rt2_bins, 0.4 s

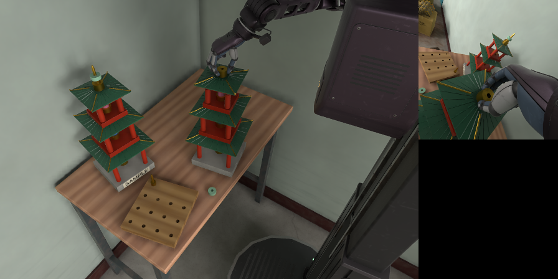R 401 -155 1163, 2 2 -100, 83 56 3, 20, tips 12 23 104, 20 54 105, 4 57 105, -9 36 47, -18 35 43. Base. Camera 96 543 1703, 30 -60 -74, -90 -44 0

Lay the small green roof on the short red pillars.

0 128 128 122 128 128 128 240 128 128 128 128 128 128 128 128 128 128 128 128 128 128 128 128 128 128
